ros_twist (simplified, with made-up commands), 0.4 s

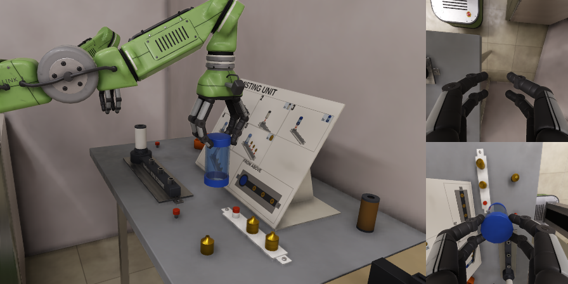R 562 -271 200, 1 -1 -100, -100 3 -1, 40, tips 19 -28 146, 18 28 146, -18 26 145, -18 -27 146. L 484 432 128, 0 0 -100, -6 100 0, 32, tips 19 24 147, 18 -24 146, -18 -24 146, -18 24 146. Base. Camera 203 -899 418, 46 84 -30, 88 -47 4

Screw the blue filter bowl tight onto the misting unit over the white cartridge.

right_twist: {linear: {x: -0.020, y: 0.227, z: 0.026}, angular: {x: 0.00, y: 0.01, z: 0.64}}
right_gripper: {position: 0.025}
right_thumb: {thumb_x: 0.000, thumb_y: 0.000, thumb_z: 0.000}
right_index: {index_x: 0.000, index_y: 0.000, index_z: 0.000}
right_middle: {middle_x: 0.000, middle_y: 0.000, middle_z: 0.000}
right_ring: {ring_x: 0.000, ring_y: 0.000, ring_z: 0.000}
left_twist: {linear: {x: 0.000, y: 0.000, z: 0.000}, angular: {x: 0.00, y: 0.00, z: 0.00}}
left_gripper: {position: 0.032}
left_thumb: {thumb_x: 0.000, thumb_y: 0.000, thumb_z: 0.000}
left_index: {index_x: 0.000, index_y: 0.000, index_z: 0.000}
left_middle: {middle_x: 0.000, middle_y: 0.000, middle_z: 0.000}
left_ring: {ring_x: 0.000, ring_y: 0.000, ring_z: 0.000}
cmd_vel: {linear: {x: 0.000, y: 0.000}, angular: {z: 0.000}}
